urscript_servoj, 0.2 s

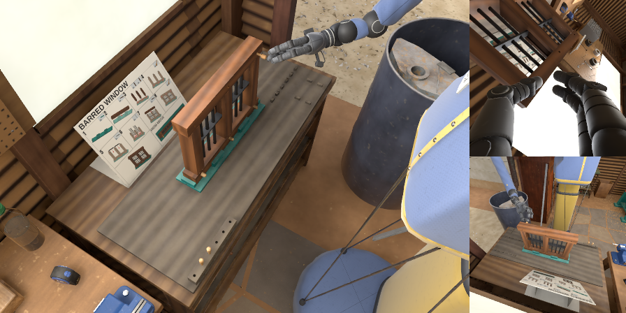R joints 41 83 -95 117 32 15 21, 626 -361 354, 72 68 -13, -36 52 77, 19, tips 0 -21 177, 15 20 178, -15 20 178. Torso joints 934. Base. Camera 345 605 1239, 22 -51 -83, -91 -41 0
servoj([0.7128, 1.4480, -1.6544, 2.0460, 0.5635, 0.2617, 0.3594])
rq_move(223)
set_thumb([0.000, -0.021, 0.177])
set_index([0.015, 0.020, 0.178])
set_middle([-0.015, 0.020, 0.178])
set_torso([0.934])
set_base([0.000, 0.000, 0.0000])

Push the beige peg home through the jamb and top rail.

servoj([0.7153, 1.4440, -1.6506, 2.0385, 0.5594, 0.2629, 0.3643])
set_thumb([0.000, -0.022, 0.177])
set_index([0.015, 0.019, 0.178])
set_middle([-0.015, 0.021, 0.178])
set_base([0.000, 0.000, -0.0003])
